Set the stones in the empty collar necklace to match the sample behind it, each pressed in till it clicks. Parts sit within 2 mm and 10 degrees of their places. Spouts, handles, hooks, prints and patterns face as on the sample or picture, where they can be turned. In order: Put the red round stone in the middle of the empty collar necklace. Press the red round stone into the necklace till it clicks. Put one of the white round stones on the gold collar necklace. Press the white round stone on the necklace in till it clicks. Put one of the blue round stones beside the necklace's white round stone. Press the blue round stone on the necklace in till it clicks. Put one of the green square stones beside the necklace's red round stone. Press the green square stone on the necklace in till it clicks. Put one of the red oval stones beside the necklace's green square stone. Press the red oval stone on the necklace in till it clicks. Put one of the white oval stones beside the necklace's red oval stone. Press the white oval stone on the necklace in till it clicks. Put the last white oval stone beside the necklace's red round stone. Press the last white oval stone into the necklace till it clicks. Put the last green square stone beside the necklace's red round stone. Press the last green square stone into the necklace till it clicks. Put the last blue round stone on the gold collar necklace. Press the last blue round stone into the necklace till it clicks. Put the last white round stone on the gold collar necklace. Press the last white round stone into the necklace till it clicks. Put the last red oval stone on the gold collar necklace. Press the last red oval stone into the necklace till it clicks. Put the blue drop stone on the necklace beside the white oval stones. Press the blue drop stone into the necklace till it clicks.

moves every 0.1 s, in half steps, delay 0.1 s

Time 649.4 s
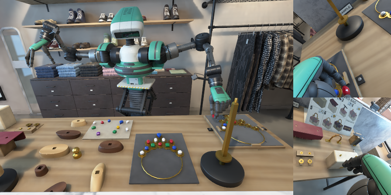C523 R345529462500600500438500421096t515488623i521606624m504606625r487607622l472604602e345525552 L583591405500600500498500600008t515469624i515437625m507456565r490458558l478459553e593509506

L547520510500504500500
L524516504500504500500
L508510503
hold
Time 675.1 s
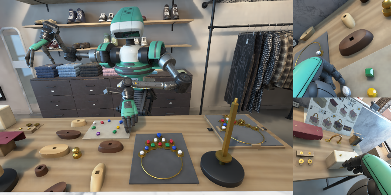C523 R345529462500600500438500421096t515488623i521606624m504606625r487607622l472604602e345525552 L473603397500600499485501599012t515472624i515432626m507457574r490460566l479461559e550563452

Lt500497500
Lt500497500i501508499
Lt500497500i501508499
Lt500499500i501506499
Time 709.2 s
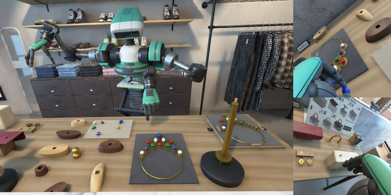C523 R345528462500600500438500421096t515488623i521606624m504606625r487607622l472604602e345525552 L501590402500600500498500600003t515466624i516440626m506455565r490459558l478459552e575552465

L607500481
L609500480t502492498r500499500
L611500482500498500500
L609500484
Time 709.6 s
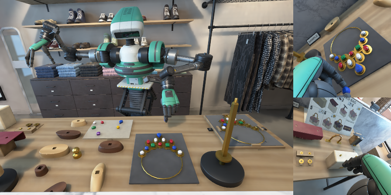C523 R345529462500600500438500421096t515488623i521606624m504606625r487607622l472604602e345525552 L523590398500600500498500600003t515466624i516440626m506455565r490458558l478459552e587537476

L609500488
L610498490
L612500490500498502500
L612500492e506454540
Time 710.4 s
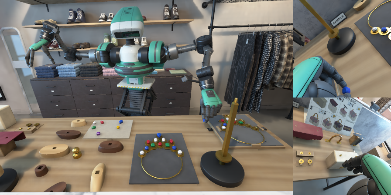C523 R345528462500600500438500421096t515488623i521606624m504606625r487607622l472604602e345525552 L569590394499600500497500600003t516466624i516440626m506455565r490458558l478459552e592512494

L613500502
L615500504498498498500
L615500504
L615500506
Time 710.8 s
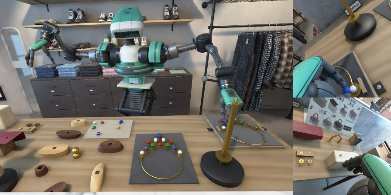C523 R345529462500600500438500421096t515488623i521606624m504606625r487607622l472604602e345525552 L592591395500600500496500600003t516466624i516440626m506455565r490458558l478459552e593510497

L611504508
L603510509
L583516509
L559520507500500500500
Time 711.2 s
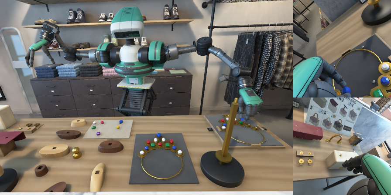C523 R346529462500600500438500421096t515488623i521606624m504606625r487607622l472604602e345525552 L614592396500600500496500600003t516466624i516440626m506455565r490458558l478459552e594515498

L535518505
L516512501
L506506499
hold
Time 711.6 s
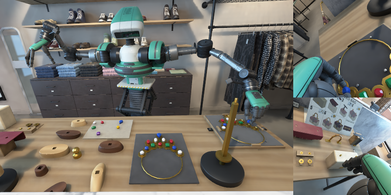C523 R345529462500600500438500421096t515488623i521606624m504606625r487607622l472604602e345525552 L621595397500600500496500600003t516466624i516440626m506455565r490458558l478459552e594519496

hold
hold
L500502502
L500506504
L500510504
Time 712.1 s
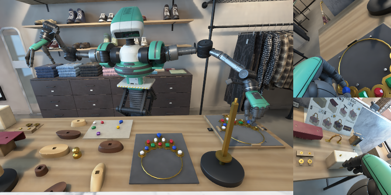C523 R345529462500600500438500421096t515488623i521606624m504606625r487607622l472604602e345525552 L621596397500600500496500600003t516466624i516440626m506455565r490458558l478459552e594519495

L498512504
L498514502
L500512500
L500508500
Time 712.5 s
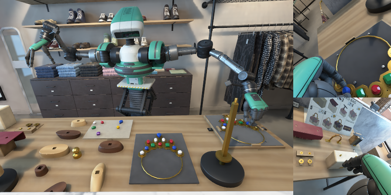C523 R345529462500600500438500421096t515488623i521606624m504606625r487607622l472604602e345525552 L621598398500600500496500600003t516466624i516440626m506455565r490458558l478459552e594520495

L500506500t501494498i501506498
Lt500498500i500502500
Lt500501500i500499500
Lt500501500i500499500
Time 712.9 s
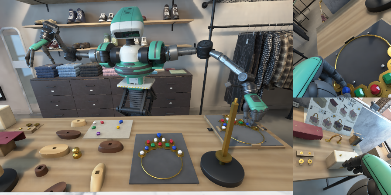C523 R345529462500600500438500421096t515488623i521606624m504606625r487607622l472604602e345525552 L621599398500600500496500600004t516467625i516439626m506455565r490458558l478459552e594520495

Lt500502500i500498500
Lt500502500i499498500
Lt500503500i499497500
Li499497500
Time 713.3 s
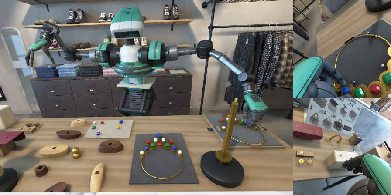C523 R345529462500600500438500421096t515488623i521606624m504606625r487607622l472604602e345525552 L621599398500600500496500600008t515469625i515437626m506455565r490458558l478459552e594520495

hold
Lm500500502r500501502l500501502
Li500501500m500499504r500502504l500501504
Li500501499m500501506r500503504
Lm500500504r500502504l501501505
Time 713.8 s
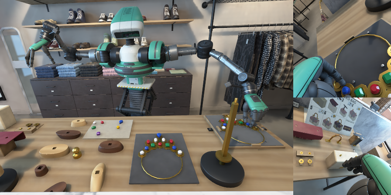C523 R345529462500600500438500421096t515488623i521606624m504606625r487607622l472604602e345525552 L621599398500600500496500600011t515471624i515434626m506455566r490459560l478460554e594520495

Ll501501503
Lm500500502r500500502l501501503
L500498500r500500502
L500490500m500500502
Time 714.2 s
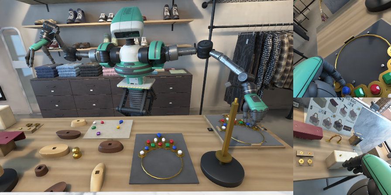C523 R345529462500600500438500421096t515488623i521606624m504606625r487607622l472604602e345525552 L621599398500600500496500600010t515471624i515435625m507456571r490461564l479461559e594520495

L500480500t500497500i500502500m500501503r500499502
L500478500t500495500i501504500
L500484500t500495500
L500492500t499495500i500504500
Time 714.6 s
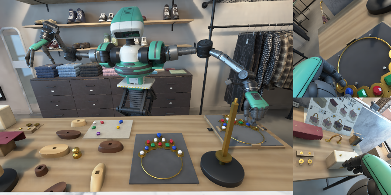C523 R345529462500600500438500421096t515488623i521606624m504606625r487607622l472604602e345525552 L621596398500600500496500600005t515468625i516438625m507457574r490460566l479461560e594519496

Lt500496500i500504500
Li500504500
L500502500t500498499i500502499
L500508500t500492498i501507498m500500498r500500498l500500499
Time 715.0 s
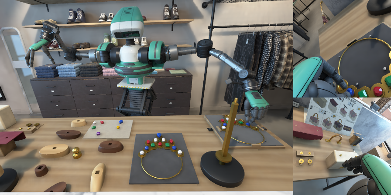C523 R345529462500600500438500421096t515488623i521606624m504606625r487607622l472604602e345525552 L621595398500600500496500600000t515463625i516442625m507457574r490460566l479461560e594519496

L500514500t500499500i500501500m499500500r500499500l501500500
L500520500500498500500t501494499i501505499m500500499r500500499l500500499
L502522502t501490497i501509497m500500497r500500497l500500497
L504526504500498500500t501496499i501504499r500500497l501500497
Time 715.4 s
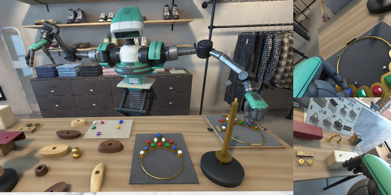C523 R345529462500600500438500421096t515488623i521606624m504606625r487607622l472604602e345525552 L621597398500600499495501600000t515459624i517446624m506457574r490460565l479461559e594520495

L504532504m500500497r500500497
L504534502t500498499m500500497r500500497l501499498
L502534500t500499499i500503499m500500497l500500498
L500534500i500502499m500500497
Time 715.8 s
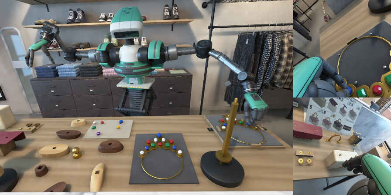C523 R345529462500600499438500421096t515488623i521606624m504606625r487607622l472604602e345525553 L621598398500600498494502600000t516458623i517445625m506457569r490460561l479460556e594520495

L500532502i500503499r500499498l500499498
L500532504t500497500i500504499m500499498
L503532506
L502532504m500500501r500499500l500500501
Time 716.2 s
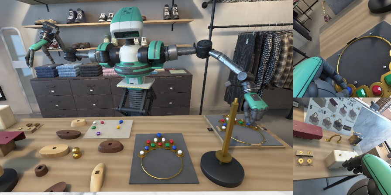C523 R345529462500600499438500421096t515488623i521606624m504606625r487607622l472604602e345525552 L621598398500600498494502600000t515458623i516445625m507456567r490459559l479459553e594520495

Lr500499501
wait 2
L502524502m500500499
L502510502r499500499l500500499
L504484502
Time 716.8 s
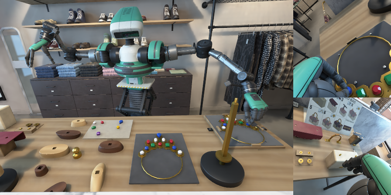C523 R345529462500600499438500421096t515488623i521606624m504606625r487607622l472604602e345525552 L621598398500600498494502600000t515458623i516444625m507456568r490458560l478460555e594520495

L502456502
L498430502t500502500i500500499m500500501r500500501l501500501
L492424503t500509501i499493501m500501503r501502503l501501504
L480440504t500514501i499488501m500502505r501503504l500500503
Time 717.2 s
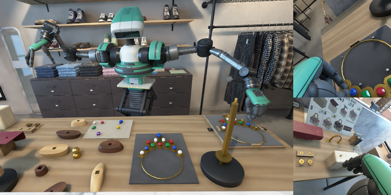C523 R346528461500600500438500421096t515488623i521606624m504606625r487607622l472604602e345525552 L621591398500600500494500600000t515458623i516446624m507456567r490459559l478459554e594517498

L470462503r500502504l500500503
L464482503m500500502l500500502
L462494503t500503500m500499502r500499503l501501503
L470498503r500499501
